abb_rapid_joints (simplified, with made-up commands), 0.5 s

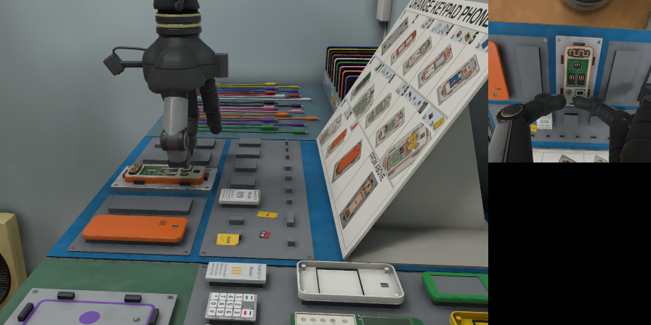R joints 23 52 19 100 -28 32 -77, 731 -104 41, 1 0 -100, -1 100 0, 11, tips 0 -18 158, 30 123 158, 0 16 160, -30 124 158. Torso joints 574. Camera 866 -776 293, -7 93 -35, 100 7 0
MoveAbsJ [22.7,52.1,18.8,100.0,-28.3,32.3,-76.9], v10, fine, tool0;
g_MoveTo 10.7;
Set_thumb [0.0,-18.0,157.8];
Set_index [30.3,123.3,158.0];
Set_middle [0.0,16.0,160.0];
Set_ring [-30.3,124.0,157.7];
Set_torso [573.5];

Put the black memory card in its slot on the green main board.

MoveAbsJ [22.9,51.7,19.0,100.0,-28.1,32.7,-77.1], v20, fine, tool0;
g_MoveTo 10.9;
Set_thumb [0.0,-18.1,157.9];
Set_index [30.3,124.5,156.9];
Set_middle [0.0,16.4,160.1];
Set_ring [-30.3,125.9,156.0];
